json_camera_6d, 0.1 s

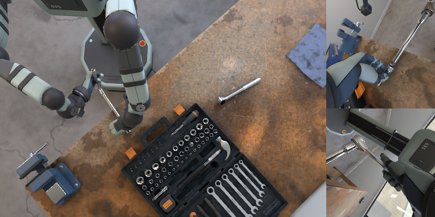R -210 -116 911, 86 -19 48, -34 -90 25, 0, tips 54 81 66, 19 37 49, 4 36 44, -10 35 39. L -164 65 960, 16 5 99, 89 -45 -12, 13, tips 14 -26 104, 18 -52 105, 4 -51 104, -10 -49 102. Camera 984, 0 -11 -99
{"right": {"position": [-0.210, -0.116, 0.911], "rotation": [-0.385, 0.383, 0.840, -0.344, -0.904, 0.255], "gripper": 0.000, "thumb": [0.054, 0.081, 0.066], "index": [0.019, 0.037, 0.049], "middle": [0.004, 0.036, 0.044], "ring": [-0.010, 0.035, 0.039]}, "left": {"position": [-0.164, 0.065, 0.960], "rotation": [-0.433, -0.894, 0.117, 0.888, -0.445, -0.116], "gripper": 0.013, "thumb": [0.014, -0.026, 0.104], "index": [0.018, -0.052, 0.105], "middle": [0.004, -0.051, 0.104], "ring": [-0.010, -0.049, 0.102]}}

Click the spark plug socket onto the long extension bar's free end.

{"right": {"position": [-0.209, -0.113, 0.912], "rotation": [-0.388, 0.387, 0.836, -0.344, -0.903, 0.259], "gripper": 0.000, "thumb": [0.054, 0.080, 0.067], "index": [0.019, 0.038, 0.047], "middle": [0.004, 0.038, 0.044], "ring": [-0.010, 0.037, 0.039]}, "left": {"position": [-0.164, 0.064, 0.963], "rotation": [-0.433, -0.894, 0.115, 0.888, -0.445, -0.117], "gripper": 0.000, "thumb": [0.015, -0.031, 0.103], "index": [0.018, -0.049, 0.103], "middle": [0.004, -0.050, 0.105], "ring": [-0.010, -0.049, 0.102]}}
